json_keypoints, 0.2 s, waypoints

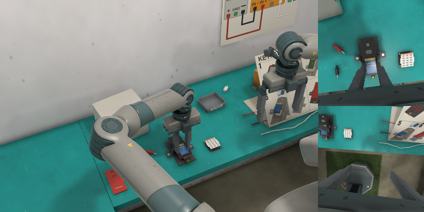R 495 -167 235, 0 0 -100, 0 -100 0, 128. L 634 129 45, 0 0 -100, 8 -100 0, 33. Camera -277 481 1097, 73 -22 -65, -33 -94 -6
{"right": {"points": [495.8, -167.3, 355.5, 495.5, -93.3, 235.4, 495.4, -241.3, 235.5]}, "left": {"points": [633.6, 128.7, 164.5, 635.6, 102.5, 44.5, 631.5, 155.0, 44.6]}}

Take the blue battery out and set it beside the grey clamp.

{"right": {"points": [495.7, -167.3, 355.5, 495.5, -93.4, 235.4, 495.4, -241.4, 235.5]}, "left": {"points": [607.1, 160.5, 189.0, 608.7, 139.5, 69.0, 605.8, 182.3, 69.1]}}
